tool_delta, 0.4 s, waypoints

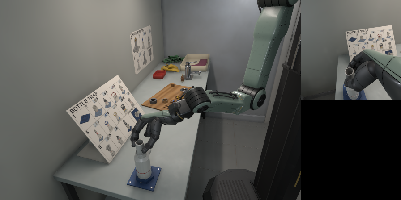R -79 451 505, -49 75 -45, -69 -2 72, 27, tips 20 32 149, 31 78 149, 9 79 149, -13 52 67. Base. Camera 617, -5 47 88, 100 10 0

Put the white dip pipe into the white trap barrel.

R506500478500500500506t500496500i500504500m500504500r500500500
